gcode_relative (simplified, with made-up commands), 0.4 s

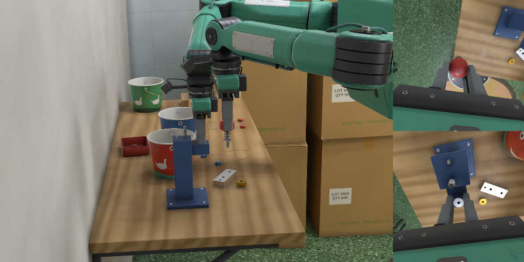R 574 -79 182, 1 0 -100, -18 -98 0, 19. L 562 142 292, -1 0 -100, -18 -98 0, 34. Base. Camera 942 1497 734, -21 -93 -31, -97 23 -3

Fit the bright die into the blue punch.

T1 G91 G1 X-0.5 Y0.4 Z2.4 A0.0 B-0.1 C-0.1 S31.5
T2 G91 G1 X0.0 Y0.0 Z0.0 A0.0 B0.0 C0.0 S24.5
